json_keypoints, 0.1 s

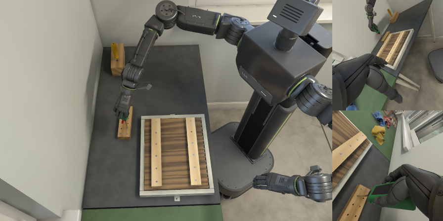R 626 -240 971, 16 -17 -97, 72 70 -1, 37, tips 18 2 104, 20 51 108, 2 52 108, -12 51 103, -27 44 93. L 331 342 1018, 0 0 -100, -50 87 0, 81, tips 13 10 103, 18 -89 104, 3 -90 105, -11 -90 102, -24 -88 86. Base. Camera 808 406 1993, -28 -46 -84, -85 53 0
{"right": {"points": [606.8, -219.5, 1087.5, 605.2, -260.2, 971.1, 646.0, -220.7, 970.6], "thumb": [17.8, 1.8, 104.3], "index": [20.4, 50.9, 107.5], "middle": [1.8, 51.6, 108.2], "ring": [-12.0, 51.1, 103.0], "little": [-27.4, 44.1, 92.6]}, "left": {"points": [330.8, 342.7, 1137.8, 305.9, 385.7, 1017.6, 356.1, 298.5, 1018.1], "thumb": [12.7, 10.4, 103.3], "index": [17.7, -89.1, 104.2], "middle": [3.3, -89.5, 105.2], "ring": [-10.5, -90.1, 102.1], "little": [-23.7, -87.9, 85.7]}, "base": [0.0, 0.0, 0.000]}

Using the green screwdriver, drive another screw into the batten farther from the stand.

{"right": {"points": [606.7, -219.4, 1082.6, 610.2, -255.2, 966.2, 640.3, -226.0, 965.7], "thumb": [18.5, 16.2, 102.8], "index": [18.1, 39.9, 103.9], "middle": [2.8, 45.9, 106.2], "ring": [-11.1, 45.1, 100.8], "little": [-22.4, 43.8, 92.4]}, "left": {"points": [331.1, 342.8, 1137.6, 306.1, 385.8, 1017.4, 356.3, 298.6, 1017.8]}, "base": [0.0, 0.2, 0.000]}
